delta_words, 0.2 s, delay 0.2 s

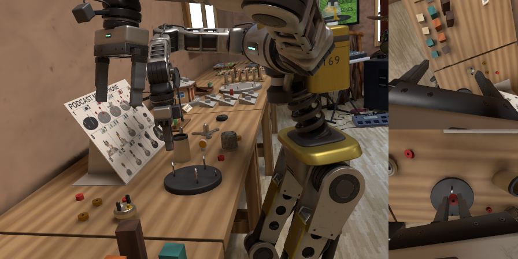R -114 320 978, 0 100 0, 2 0 100, 21. L -155 108 642, -20 96 -18, -68 0 73, 110. Base. Camera 1256, -4 28 96, 99 13 0

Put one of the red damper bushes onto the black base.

R down 23 near 4 ccw 7 close 10 L right 0
